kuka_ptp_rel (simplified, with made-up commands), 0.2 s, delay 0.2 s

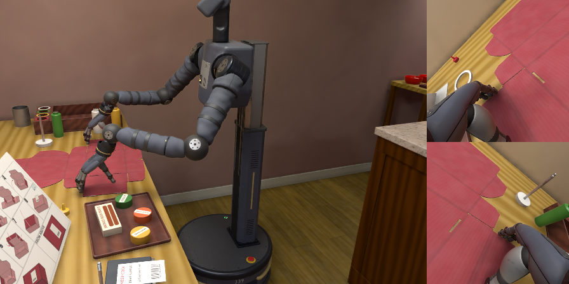R joints 31 31 -32 86 27 -75 31, 592 -259 804, -16 2 -99, 98 -10 -16, 96, tips 15 -12 123, 21 106 124, 4 108 125, -13 107 122, -28 104 102. L joints 34 27 -34 82 29 -74 22, 606 220 804, -16 1 -99, -98 7 16, 96, tips 15 12 123, 21 -106 124, 4 -108 125, -13 -107 122, -28 -104 102. Torso joints 715. Base. Camera 554 1522 1480, -28 -89 -37, -96 29 2

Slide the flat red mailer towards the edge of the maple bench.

R: PTP_REL {A1 -2.35, A2 1.34, A3 0.17, A4 4.04, A5 0.23, A6 -0.80, A7 0.55}
R: SET_middle({middle_x 0.0, middle_y -1.3, middle_z 0.6})
L: PTP_REL {A1 -4.02, A2 2.33, A3 0.96, A4 6.21, A5 -1.08, A6 -1.38, A7 3.15}
L: SET_middle({middle_x 0.0, middle_y 1.6, middle_z 0.4})
